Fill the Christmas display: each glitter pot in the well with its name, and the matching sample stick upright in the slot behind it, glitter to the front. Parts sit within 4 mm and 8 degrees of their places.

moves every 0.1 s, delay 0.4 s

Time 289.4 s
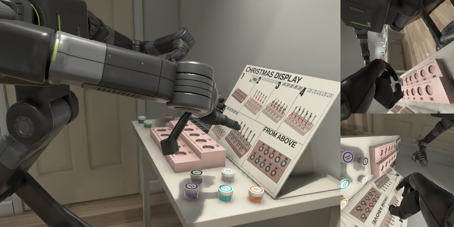C515 R528549403577550541453500589028t515518624i515576625m506543574r490540566l478539560e434501343 L499543503527579445583509554000t518465606i518443608m507456564r490458557l478459552e457522593

L502491488496509495500
L505495495497505497500
L503497499499502499500
hold
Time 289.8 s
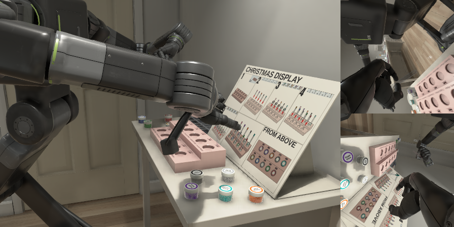C515 R528549403577550541453500589028t515518624i515576625m506543574r490540566l478539560e434501343 L493536491523571433594503535000t518465606i518443608m507456564r490458557l478459552e465526586

hold
hold
hold
hold
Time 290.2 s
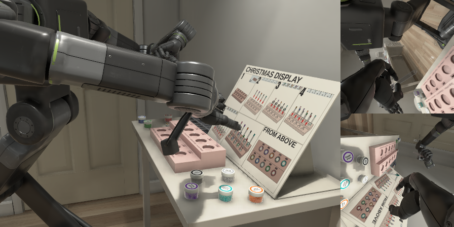C515 R528549403577550541453500589028t515518624i515576625m506543574r490540566l478539560e434501343 L494534488521568430596500528000t518465606i518443608m507456564r490458557l478459552e467526583

L500500501
hold
L499500501
hold
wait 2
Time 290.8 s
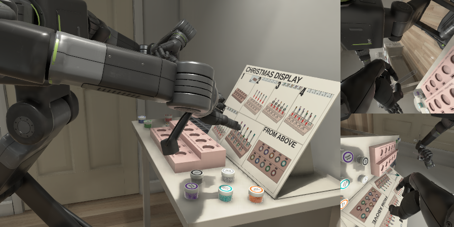C515 R528549403577550541453500589028t515518624i515576625m506543574r490540566l478539560e434501343 L495534489520568430596500528000t518465606i518443608m507456564r490458557l478459552e467526583

R498493503501500502500t500505500i500495500
R496486506502500504500i500490500
R492477514504499507500i500495500
R488471523506499510500t500503500i500495500
R483468533508499513500t500503500i500497500
R479470540509499514500t500503500
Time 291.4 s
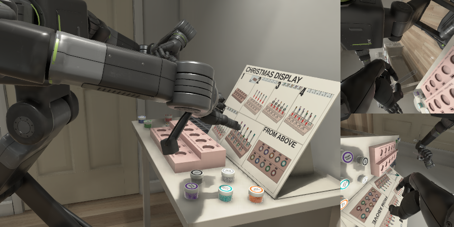C515 R528548403576550541453499589027t515518624i515576625m506543574r490540566l478539560e434501343 L494534489520568430596500528000t518465606i518443608m507456564r490458557l478459552e467526583

R476473545509499515500t500503500
R476475546509499515500t500501500i500497499
R475476548509499516500t500505499i500493498m500500499r500500498l501500499
R476477547509499515500t500499500i499500500m500500501r500500499l501500500
